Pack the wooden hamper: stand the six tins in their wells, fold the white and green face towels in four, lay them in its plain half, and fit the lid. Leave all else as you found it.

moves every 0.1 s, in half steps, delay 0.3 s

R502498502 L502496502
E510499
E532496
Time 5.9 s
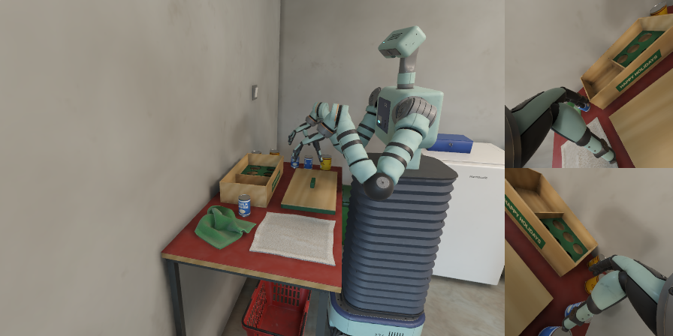C520 R562601621500600500401500516081t513490603i518589604m503590605e631612616 L553589518500600500599500484081t513510603i518411604m503410605e602595467

E556492
E568491
E557492
hold
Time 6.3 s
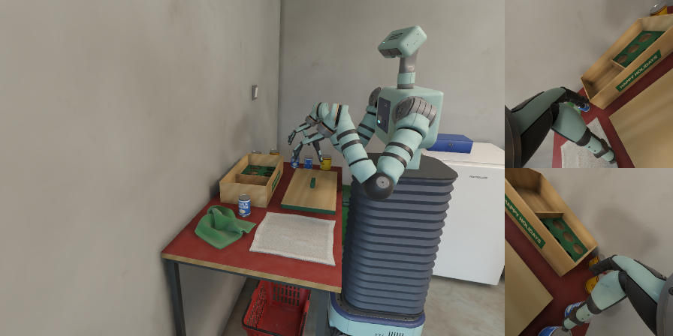C520 R562601621500600500401500516081t513490603i518589604m503590605e631612616 L553589519500600500599500484081t513510603i518411604m503410605e601595467

hold
hold
hold
hold
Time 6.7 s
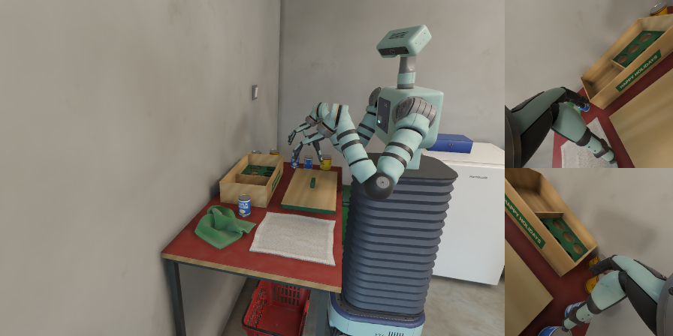C520 R562601621500600500401500516081t513490603i518589604m503590605e631612616 L553589519500600500599500484081t513510603i518411604m503410605e601595467

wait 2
L503500497
L503510484498502493500e512498483
L501528460498506482500e525486458
L501540430500508477500e546476434
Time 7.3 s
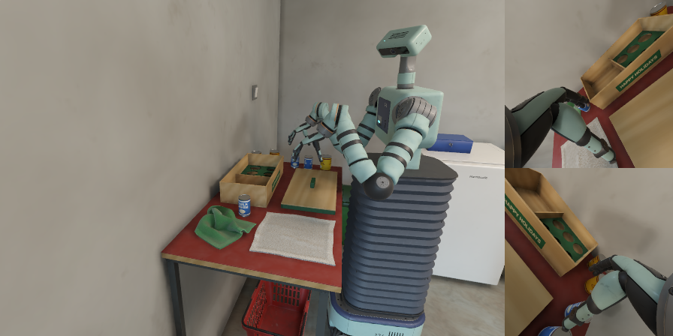C520 R562601621500600500401500516081t513490603i518589604m503590605e631612616 L553589518500600500599500484081t513510603i518411604m503410605e602595467

R503496499 L500542403504510476500e564460414
L496532384507512479500e573442407
L489514373508512490500e574424409
L479490372506512506500e570408421
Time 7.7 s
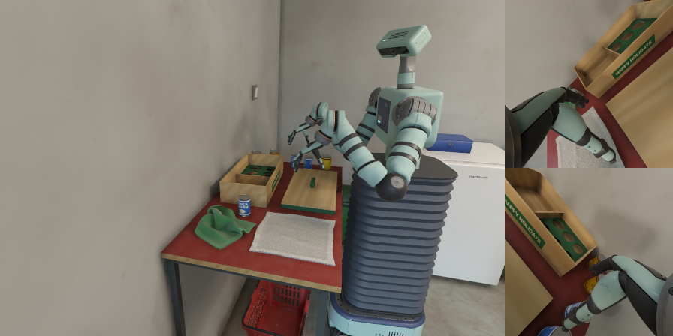C520 R562601621500600500401500516081t513490603i518589604m503590605e631612616 L553597504517599500596484478081t513510603i518411604m503410605e612589453

L470466379504510518500e560404436
L467452395500508525500e545408454
L467450419495508526500e529422470
L474458447493506521500e519448483
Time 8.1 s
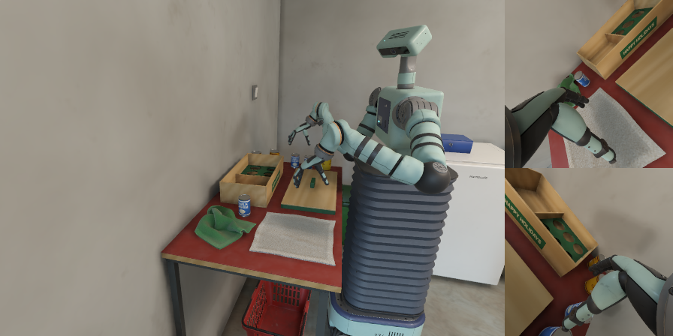C520 R562601621500600500401500516081t513490603i518589604m503590605e631612616 L548597475515599504594487469081t513510603i518411604m503410605e627570435

L486474474495504513500e509472493
L496488492
hold
hold
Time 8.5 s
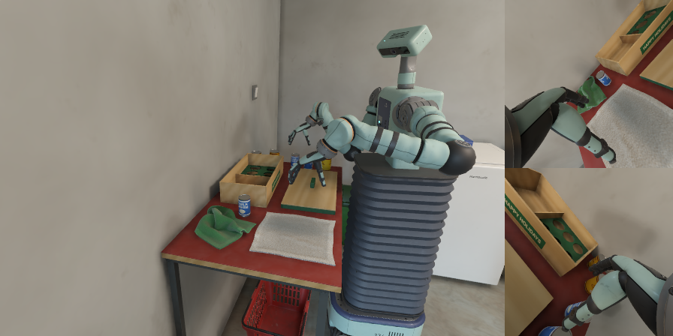C520 R562601621500600500401500516081t513490603i518589604m503590605e631612616 L542589462501600501593500464081t513510603i518411604m503410605e631558431

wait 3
L505494504
hold
hold
L503496503
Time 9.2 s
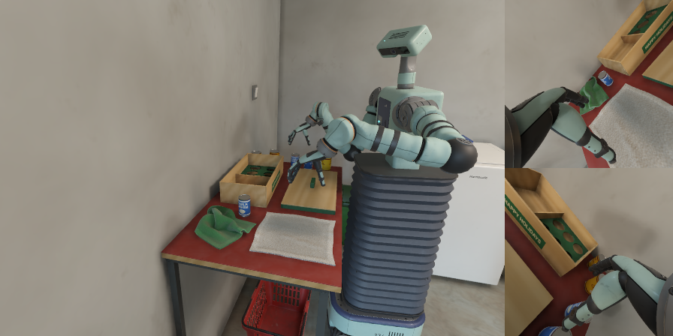C520 R562601621500600500401500516081t513490603i518589604m503590605e631612616 L542588462500600501593500464081t513510603i518411604m503410605e632557431

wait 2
Re500502542
Re497500588
Re495494606
Re493482612 L503496503
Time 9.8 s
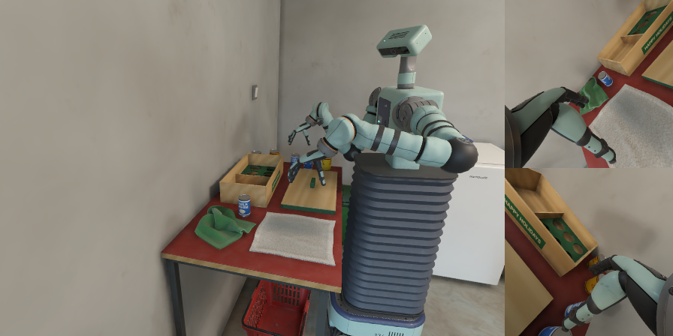C520 R562601621500600500401500516081t513490603i518589604m503590605e631613620 L542588462500600501593500464081t513510603i518411604m503410605e632557431

Re491466618
R502496501e487450623
Re485436622
Re483422615
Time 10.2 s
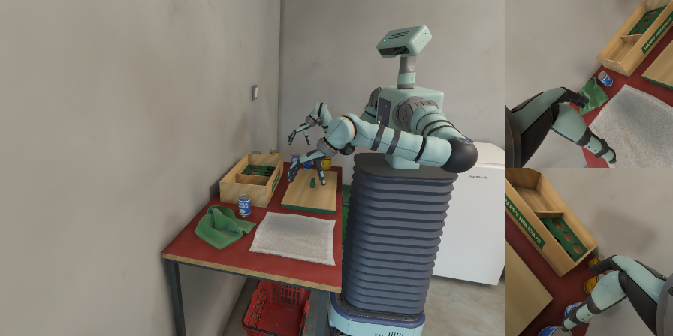C520 R562601621500600501401500516081t513490603i518589604m503590605e630609644 L542588462500600500593500464081t513510603i518411604m503410605e632557431

Re481408603
Re482400589
Re481396574
Re487428544
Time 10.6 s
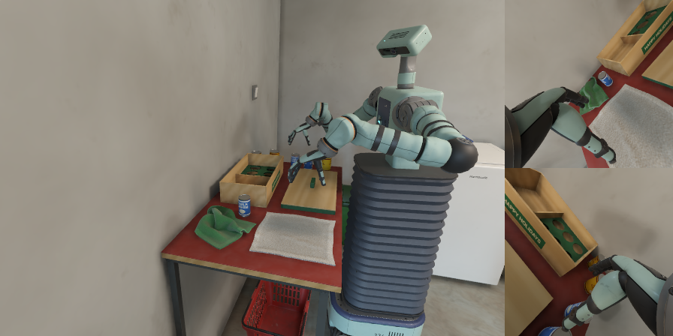C520 R562601621500600501401500516081t513490603i518589604m503590605e626592668 L542588462500600501593500464081t513510603i518411604m503410605e632557431

hold
hold
hold
B500501501
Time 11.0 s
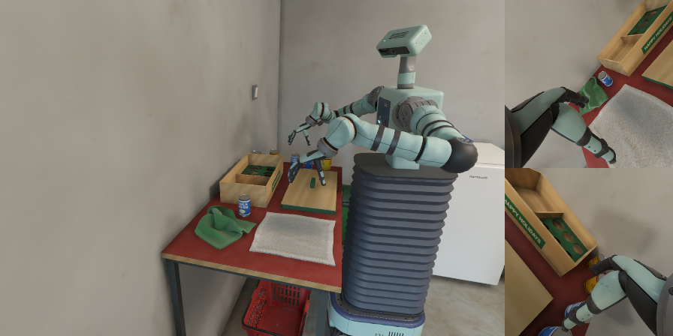C520 R562601621500600500401500516081t513490603i518589604m503590605e623577678 L542588462500600501593500464081t513510603i518411604m503410605e632557431

B502508503
B506520508
B509533513
B511543517
B513551521
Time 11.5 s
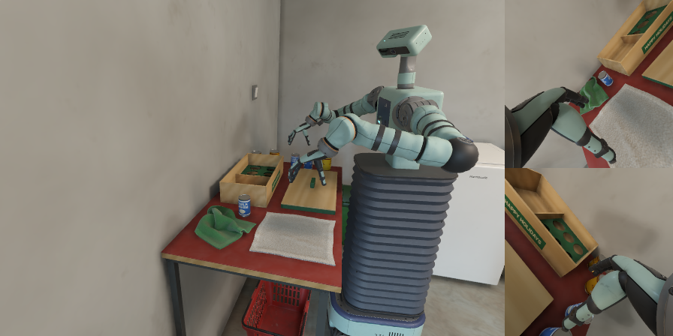C520 R561601619500600500401500516081t513490603i518589604m503590605e620577674 L543587460500600500594500465081t513510603i518411604m503410605e631557426

L501502492500500500500 B515556523
L504496500 B516559524
B515560524
B514557523
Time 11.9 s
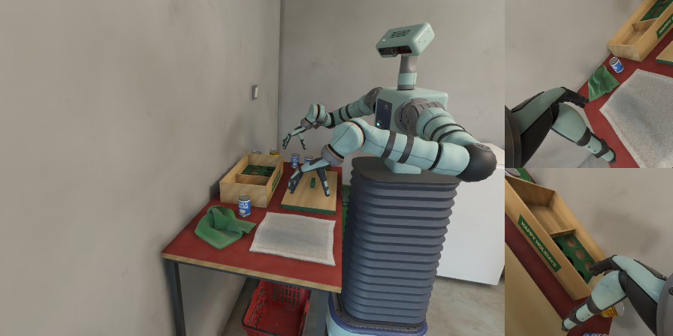C520 R550601597501600500401501511081t513490603i518589604m503590605e608577657 L540588438500600500595500470081t513510603i518411604m503410605e631557411

B513551521
B511543518
B509533513
B506521508
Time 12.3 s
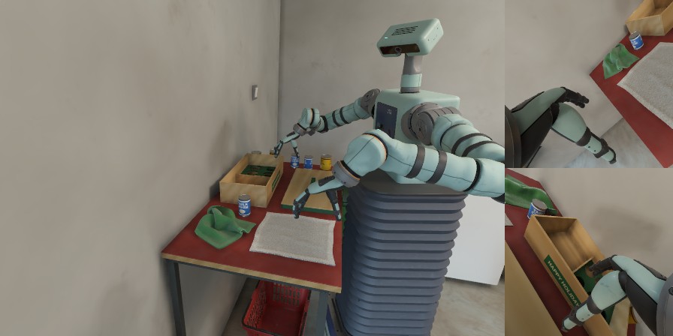C520 R536601560501600500400501503081t513490603i518589604m503590605e588577623 L539588400500600500597500477081t513510603i518411604m503410605e632557379

B502509504
hold
hold
hold
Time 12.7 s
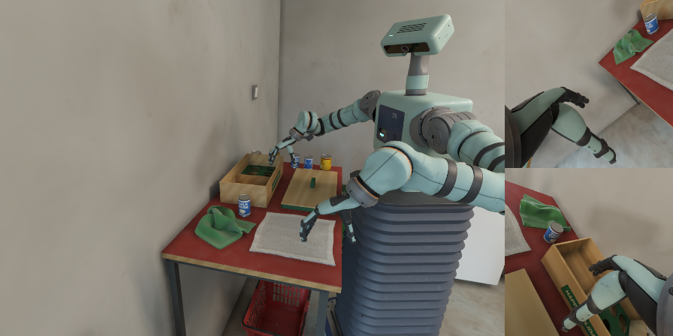C520 R531601543501600501400501499081t513490603i518589604m503590605e583577611 L539589383500600501598500481081t513510603i518411604m503410605e633557368

hold
hold
hold
hold
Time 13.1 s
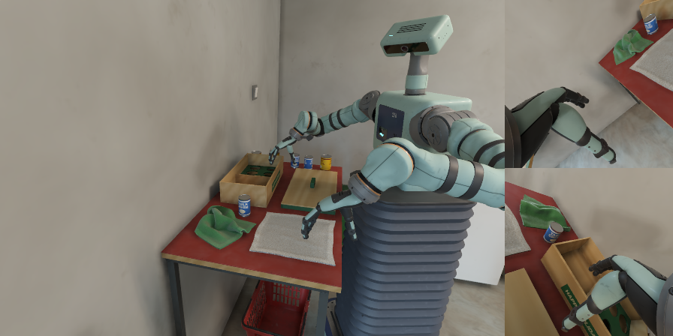C520 R532601545500600500400500499081t513490603i518589604m503590605e582577611 L540587385500600500598500481081t513510603i518411604m503410605e633557368

hold
E498500
E484503
E457508
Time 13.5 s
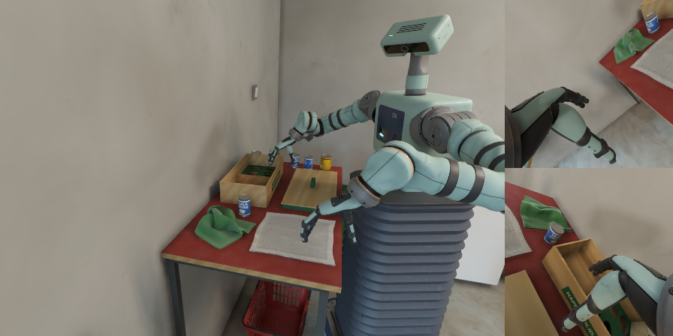C520 R531601543501600500400501499081t513490603i518589604m503590605e582577611 L540588384500600500598500481081t513510603i518411604m503410605e633557368

E423514
E395519
E378522
E377522
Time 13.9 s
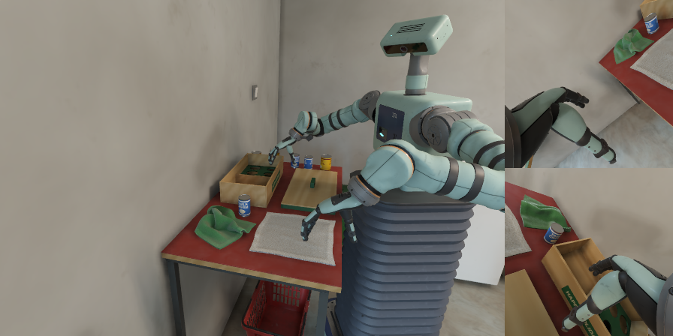C520 R531601544501600500400501499081t513490603i518589604m503590605e582577611 L540588384500600500598500481081t513510603i518411604m503410605e633557368

E393519
E424514
hold
hold
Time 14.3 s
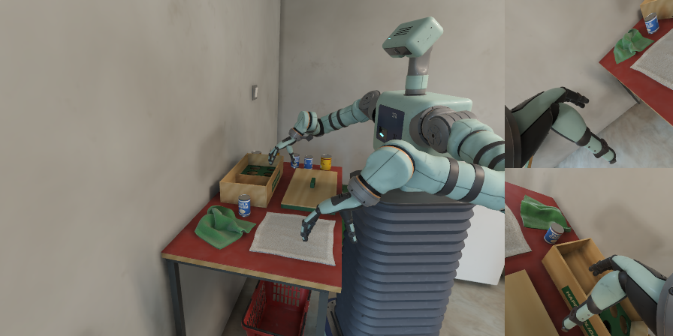C520 R531601544500600500400501499081t513490603i518589604m503590605e582577611 L540588384500600500598500481081t513510603i518411604m503410605e633557368

hold
hold
hold
hold
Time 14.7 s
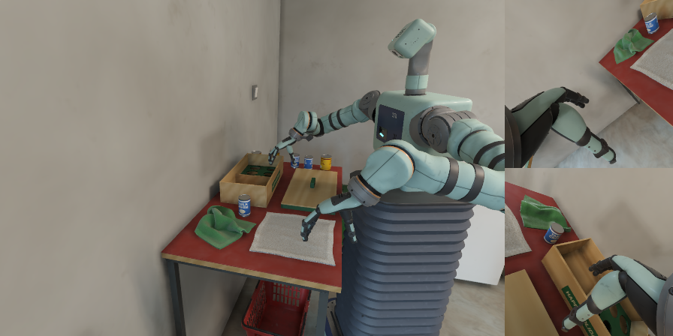C520 R531601544501600500400501499081t513490603i518589604m503590605e582577611 L540588384500600500598500481081t513510603i518411604m503410605e633557368

hold
Re502512493
Re509534482
Re514550472
Re514548470
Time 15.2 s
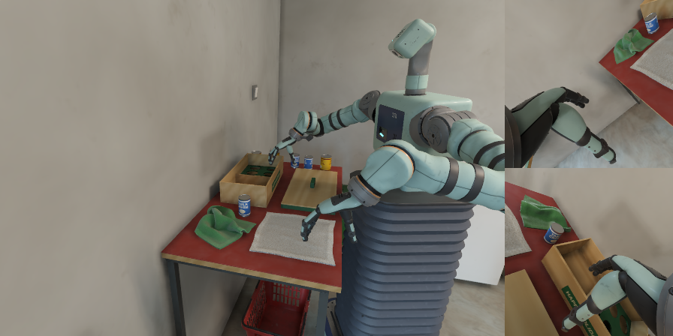C520 R532601544501600500400501499081t513490603i518589604m503590605e582578610 L540588384500600500598500481081t513510603i518411604m503410605e633557368

hold
hold
hold
R507498515500498500500t500503501i500497501m500496500
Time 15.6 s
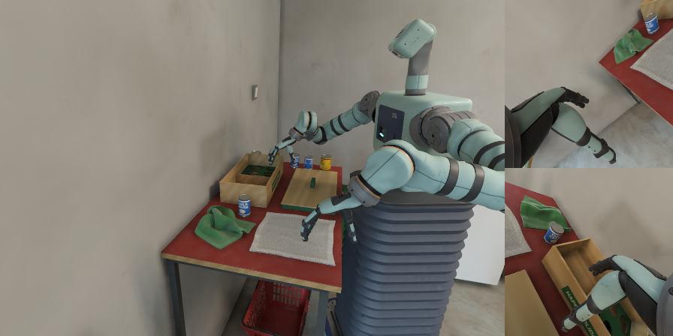C520 R532601544501600500400501499081t513490603i518589604m503590605e585587606 L540588384500600500598500481081t513510603i518411604m503410605e633557368

R515498533500496500500t500509503i500494502m500497501
R525500559500494500500t500502501i500498501m500498500e553498548
R535500581500490500500t500508502i500494501m500497500e577494563
R543500593500488500500t500498500i500501500m500499500e594486570
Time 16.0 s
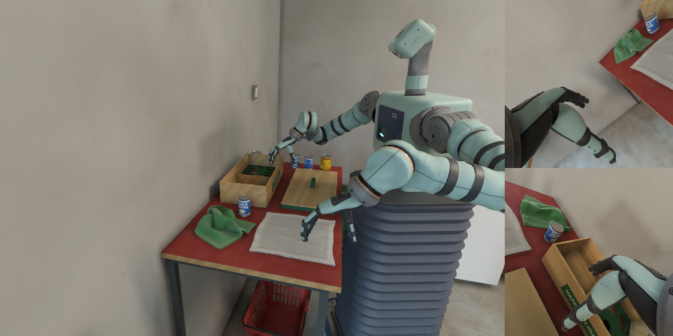C520 R533601547501600500400501498081t513492604i518586605m503587605e587586609 L540588384500600500598500481081t513510603i518411604m503410605e633557368

R546502597500488500500
R547502594500488500500
R551504593500488500500e620474545
R555504592500486500500e623480530
